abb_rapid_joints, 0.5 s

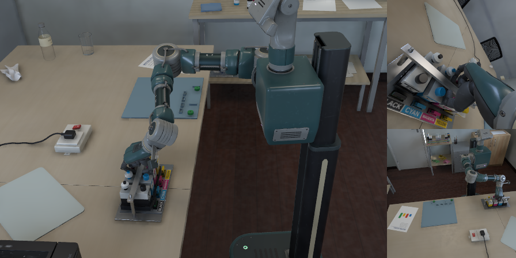R joints 92 12 -105 104 54 -95 98, 509 40 831, -4 -25 -97, 99 -15 0, 13, tips 18 27 107, 19 65 108, 6 45 63, -10 43 56, -22 42 51. Torso joints 600. Base. Camera 311 1151 1768, 1 -82 -57, -100 3 -5
MoveAbsJ [92.1,12.5,-105.2,103.9,54.4,-95.3,97.9], vmax, fine, tool0;
g_MoveTo 12.5;
Set_thumb [18.0,27.3,106.8];
Set_index [19.1,64.6,108.3];
Set_middle [6.4,45.1,63.2];
Set_ring [-10.0,42.8,56.2];
Set_little [-22.1,42.0,51.3];
Set_torso [600.1];
Set_base [0.0,0.0,0.0];

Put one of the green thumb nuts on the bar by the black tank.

MoveAbsJ [93.7,12.9,-103.6,104.7,56.1,-96.6,96.9], vmax, fine, tool0;
g_MoveTo 13.7;
Set_thumb [17.2,26.7,106.8];
Set_index [17.1,67.0,107.4];
Set_middle [6.4,43.1,73.1];
Set_ring [-9.9,39.4,64.3];
Set_little [-21.8,40.5,57.6];
